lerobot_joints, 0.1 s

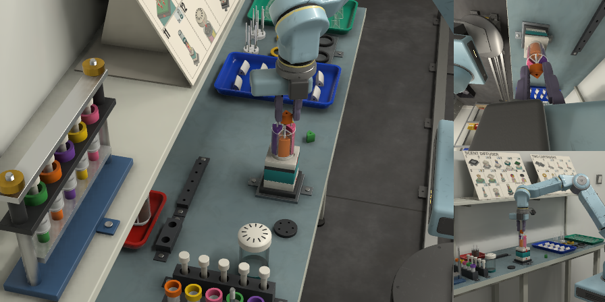R joints -1 33 56 87 -54 89 -75, 468 310 197, 0 0 -100, 94 33 0, 20. Torso joints 400. Camera 310 1399 1001, 19 -75 -63, -97 -25 0
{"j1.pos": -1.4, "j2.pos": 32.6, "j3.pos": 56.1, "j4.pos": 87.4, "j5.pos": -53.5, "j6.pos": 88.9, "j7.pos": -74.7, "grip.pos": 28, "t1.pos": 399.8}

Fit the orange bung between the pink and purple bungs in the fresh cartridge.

{"j1.pos": -1.8, "j2.pos": 32.9, "j3.pos": 55.9, "j4.pos": 87.2, "j5.pos": -53.7, "j6.pos": 88.8, "j7.pos": -74.5, "grip.pos": 23, "t1.pos": 399.8}
